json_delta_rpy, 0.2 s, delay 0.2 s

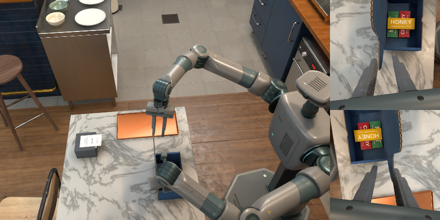R 700 -177 230, 14 20 -97, 92 -38 5, 34. L 748 102 220, 4 -31 -95, -100 -4 -3, 34. Base. Camera 870 715 1439, -15 -64 -75, -97 23 -1

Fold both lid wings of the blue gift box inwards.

{"right": {"position": {"x": 4.3, "y": -3.1, "z": -1.7}, "rotation": {"roll": -0.3, "pitch": 0.7, "yaw": 2.5}}, "left": {"position": {"x": 2.3, "y": -1.9, "z": 0.6}, "rotation": {"roll": 1.3, "pitch": 0.3, "yaw": -1.6}}}
